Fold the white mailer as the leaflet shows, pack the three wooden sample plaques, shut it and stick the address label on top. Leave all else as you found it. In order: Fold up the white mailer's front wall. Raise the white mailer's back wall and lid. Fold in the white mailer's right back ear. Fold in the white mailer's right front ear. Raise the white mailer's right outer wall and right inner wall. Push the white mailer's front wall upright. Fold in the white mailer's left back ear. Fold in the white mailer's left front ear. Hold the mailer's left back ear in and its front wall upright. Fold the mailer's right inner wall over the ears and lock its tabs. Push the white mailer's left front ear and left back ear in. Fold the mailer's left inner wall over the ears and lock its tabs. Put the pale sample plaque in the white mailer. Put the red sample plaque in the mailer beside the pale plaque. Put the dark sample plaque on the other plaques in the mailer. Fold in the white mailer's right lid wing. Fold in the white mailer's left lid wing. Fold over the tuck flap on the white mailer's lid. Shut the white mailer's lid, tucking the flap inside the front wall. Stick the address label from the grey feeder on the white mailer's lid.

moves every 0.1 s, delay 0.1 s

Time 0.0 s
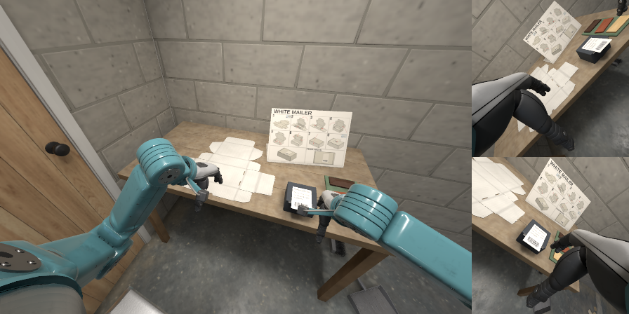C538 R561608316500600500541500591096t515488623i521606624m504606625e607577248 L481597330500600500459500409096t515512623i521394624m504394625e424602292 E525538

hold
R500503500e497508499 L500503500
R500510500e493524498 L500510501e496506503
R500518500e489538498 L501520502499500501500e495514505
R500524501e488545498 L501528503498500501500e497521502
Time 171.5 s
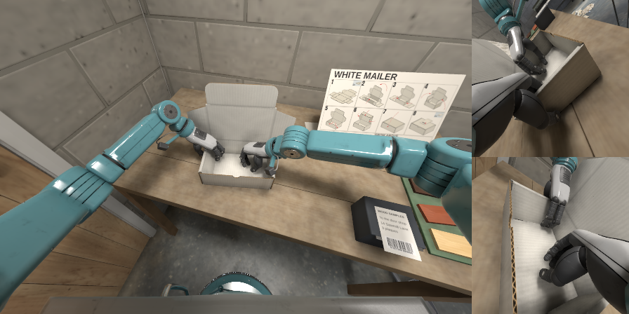C551 R513625339491599496430496572017t515531624i522566626m504561625e598559293 L475624350501600509400500508026t516465622i521424625m504424624e420579288 E500552

Rt499488503m500508504 Lt501493498i500509499m500504500
Rm500509504 Lt501491497i500510498m500505499
L499501501t501489497i500511498m500506499
Lt501489496
Rm500510503 L498501501t501487496i499512498m500506499
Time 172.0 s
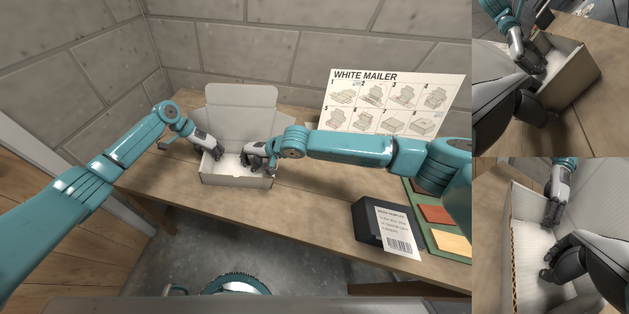C551 R514624339491599496430497572016t515532625i522564625m504562625e598559293 L475624350501600509400500508025t516465623i521425625m504425625e420579288 E500552

Rt498487501 Lt501486496m500507499
Rt498486501 Lt501486495i499513497
Rm499510503 Lt502485494i500515497m501508498
Rt498486502 Lt502484494i500515497m501509498
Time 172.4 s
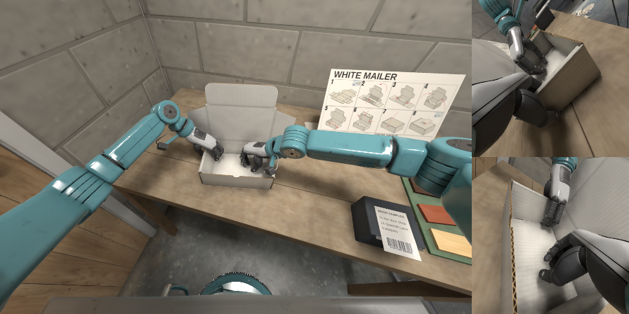C551 R514625339491599496430497572018t515531624i522564625m504562625e598559293 L475624350501600509400500508022t516463622i521426625m504426625e420579288 E500552

L499501501t502483494i500514497
Rm500511504 Lt502482493i499514497m500507498
Rt499487502 Lt502482492i499514496m500507498
Lt502481492i499514496m500507498
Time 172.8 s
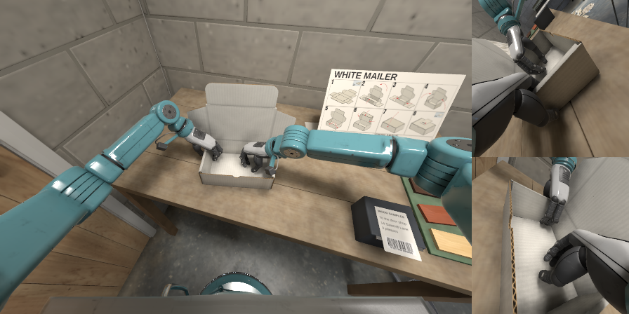C551 R514625339491599495430497572020t515530624i522564625m504564625e598559293 L474625350501600509400500508013t516460622i521432625m504431624e420579288 E500552

Lt502481491
Lt503480492i500512497m500505499
Lt503480491i500511497m500505499
Lt503479490i500512497m500505499
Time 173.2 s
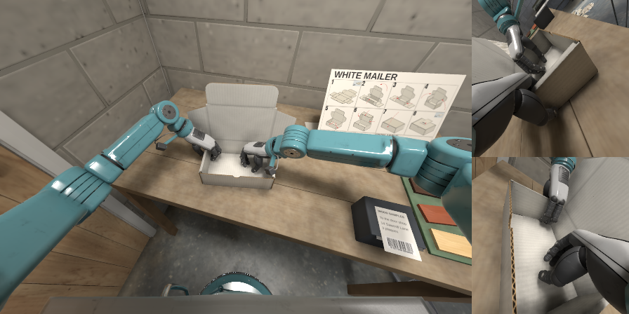C551 R514625339491600495430497572021t515529624i522564625m504564625e598559293 L474625350500600509400500508004t516456621i521437623m504436623e420579288 E500552

Lt503477489i499512496m500506498
Rm500509504 Lt503476488i499513496m500506498
Rt499489502 Lt504474487i499514495m500507498
Lt504474486i500515495
Lt504473485i500515494m500508497
L504500501t504472484i499516494
Lt504471484
R503512497t499490501 Lt504470483i499517493m501508496
R502499497m500509503
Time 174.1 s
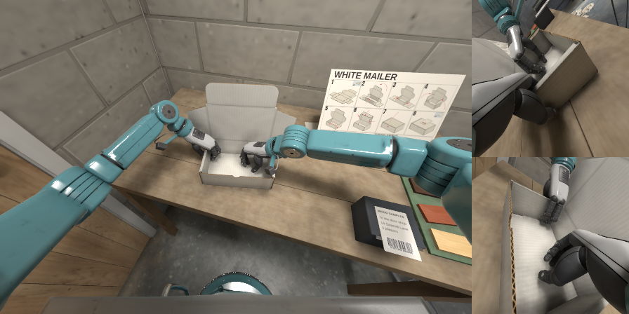C551 R514624339491600496430497572020t515529625i522564625m504564626e598559293 L474625350500600509400500508003t516456622i521438624m504437624e420578288 E500552

R500479497498499500500t499489501i500501500m500510503
R496464498500496500500t500499500
R494461496502493499500t501505499i500502500m500497498
R492471493503488498500t501506499i499502500m500495497e499479506 Lt504472484m500510496
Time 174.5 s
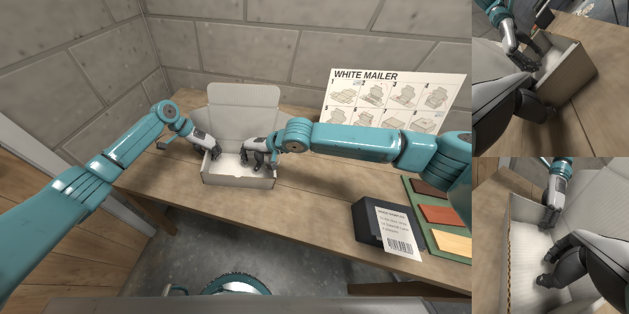C551 R513617338492600495429498570034t514520626i522565625m504573629e599555293 L474624350501600509400500508003t516455622i521437624m505436624e420578287 E500552

R490478492504484497500m500495497
R489482490505482497500t500500499i500504500m500500498
R490483489505482497500t500500499i500502500m500500499
R488484490504483497500t500496500i500505500m500504500
